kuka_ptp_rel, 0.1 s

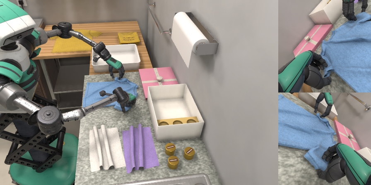R joints 79 42 -74 73 103 -59 -46, 604 -147 16, 2 4 -100, 37 93 4, 34, tips 15 22 124, 21 70 125, 4 71 125, -13 71 122, -27 75 109. L joints 86 53 -86 103 62 -52 33, 569 142 30, 2 -2 -100, -90 42 -3, 29, tips 15 -24 125, 21 -69 125, 4 -67 126, -12 -70 122, -28 -72 109. Torso joints 231. Base. Camera 552 -1064 890, 11 76 -64, 99 -14 0

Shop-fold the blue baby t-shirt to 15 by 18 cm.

R: GRIP(25.7)
R: SET_index({index_x 0.0, index_y -1.2, index_z 0.0})
R: SET_ring({ring_x 0.0, ring_y -1.5, ring_z 0.0})
L: GRIP(18.6)
L: SET_thumb({thumb_x 0.0, thumb_y -1.1, thumb_z 0.1})
L: SET_index({index_x 0.0, index_y 1.2, index_z 0.0})
L: SET_middle({middle_x 0.0, middle_y 1.4, middle_z 0.0})
L: SET_ring({ring_x 0.0, ring_y 1.2, ring_z 0.0})
L: SET_little({little_x 0.0, little_y 1.2, little_z 0.0})
